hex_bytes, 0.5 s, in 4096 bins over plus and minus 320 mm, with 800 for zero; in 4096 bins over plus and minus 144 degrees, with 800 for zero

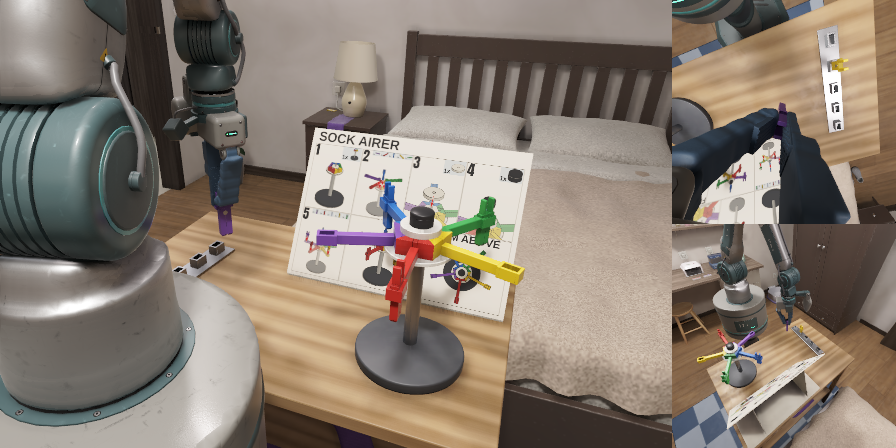R -181 328 751, -1 100 1, -55 -2 83, 9. Camera 543, 1 44 90, 100 -1 0

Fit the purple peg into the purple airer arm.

6A851E69E7FE7FF985FFE
